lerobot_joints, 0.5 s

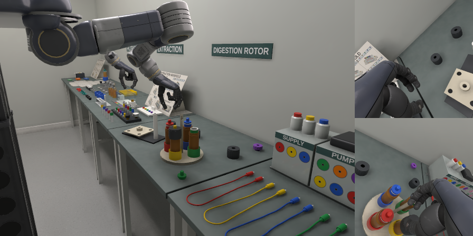R joints 11 98 -107 98 60 -87 115, 488 -27 1003, 2 -1 -100, 92 -38 2, 24, tips 16 27 124, 24 67 125, 6 66 125, -10 41 65, -22 40 59. L joints 91 92 -94 106 85 -49 9, 453 380 1032, 0 0 -100, -99 15 0, 23, tips 15 -28 124, 24 -66 125, 6 -66 125, -10 -40 66, -22 -39 60. Torso joints 631. Base. Camera 27 -891 1245, 48 83 -29, 87 -50 -1
{"right_j1.pos": 10.7, "right_j2.pos": 98.5, "right_j3.pos": -106.8, "right_j4.pos": 98.1, "right_j5.pos": 60.1, "right_j6.pos": -86.7, "right_j7.pos": 114.6, "right_grip.pos": 25, "right_thumb_x.pos": 15.6, "right_thumb_y.pos": 27.3, "right_thumb_z.pos": 123.9, "right_index_x.pos": 24.1, "right_index_y.pos": 66.6, "right_index_z.pos": 125.3, "right_middle_x.pos": 6.4, "right_middle_y.pos": 66.2, "right_middle_z.pos": 125.2, "right_ring_x.pos": -9.9, "right_ring_y.pos": 41.2, "right_ring_z.pos": 65.1, "right_little_x.pos": -21.6, "right_little_y.pos": 39.6, "right_little_z.pos": 58.6, "left_j1.pos": 90.6, "left_j2.pos": 91.8, "left_j3.pos": -93.9, "left_j4.pos": 106.2, "left_j5.pos": 85.3, "left_j6.pos": -48.9, "left_j7.pos": 8.9, "left_grip.pos": 24, "left_thumb_x.pos": 14.7, "left_thumb_y.pos": -27.8, "left_thumb_z.pos": 123.8, "left_index_x.pos": 23.8, "left_index_y.pos": -66.1, "left_index_z.pos": 125.2, "left_middle_x.pos": 6.0, "left_middle_y.pos": -66.0, "left_middle_z.pos": 125.1, "left_ring_x.pos": -9.8, "left_ring_y.pos": -40.0, "left_ring_z.pos": 66.2, "left_little_x.pos": -21.6, "left_little_y.pos": -39.4, "left_little_z.pos": 59.6, "t1.pos": 631.5, "forward.pos": 0.0, "left.pos": 0.0, "turn_left.pos": 0.0}

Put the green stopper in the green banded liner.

{"right_j1.pos": 28.7, "right_j2.pos": 97.0, "right_j3.pos": -114.5, "right_j4.pos": 113.0, "right_j5.pos": 50.2, "right_j6.pos": -79.3, "right_j7.pos": 117.9, "right_grip.pos": 29, "right_thumb_x.pos": 14.6, "right_thumb_y.pos": 25.3, "right_thumb_z.pos": 123.9, "right_index_x.pos": 24.1, "right_index_y.pos": 67.6, "right_index_z.pos": 125.3, "right_middle_x.pos": 6.4, "right_middle_y.pos": 68.2, "right_middle_z.pos": 125.2, "right_ring_x.pos": -9.9, "right_ring_y.pos": 40.2, "right_ring_z.pos": 65.6, "right_little_x.pos": -20.8, "right_little_y.pos": 39.6, "right_little_z.pos": 59.2, "left_j1.pos": 90.6, "left_j2.pos": 91.9, "left_j3.pos": -93.7, "left_j4.pos": 106.1, "left_j5.pos": 85.5, "left_j6.pos": -49.0, "left_j7.pos": 8.7, "left_grip.pos": 24, "left_thumb_x.pos": 14.8, "left_thumb_y.pos": -27.8, "left_thumb_z.pos": 123.8, "left_index_x.pos": 23.8, "left_index_y.pos": -65.4, "left_index_z.pos": 125.2, "left_middle_x.pos": 6.0, "left_middle_y.pos": -66.1, "left_middle_z.pos": 125.1, "left_ring_x.pos": -9.9, "left_ring_y.pos": -39.9, "left_ring_z.pos": 66.2, "left_little_x.pos": -21.4, "left_little_y.pos": -39.5, "left_little_z.pos": 59.7, "t1.pos": 630.2, "forward.pos": 0.1, "left.pos": 0.1, "turn_left.pos": 0.0}
